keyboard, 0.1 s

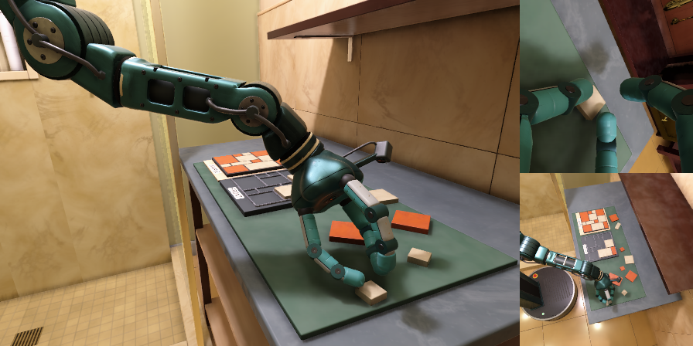R 121 224 319, 36 64 -68, -61 -38 -69, 28, tips 0 -22 153, 19 11 152, -19 11 153. Base. Camera 271, -1 31 95, 100 5 0

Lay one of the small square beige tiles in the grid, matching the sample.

> a1 f1 s1
